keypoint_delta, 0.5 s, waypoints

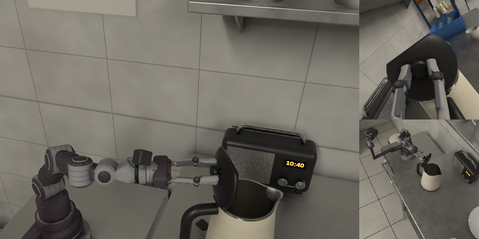R 59 399 484, 100 0 2, 2 33 -95, 23. Camera 675, 1 51 86, 100 -1 0

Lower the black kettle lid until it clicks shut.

R519497512502507481497501489
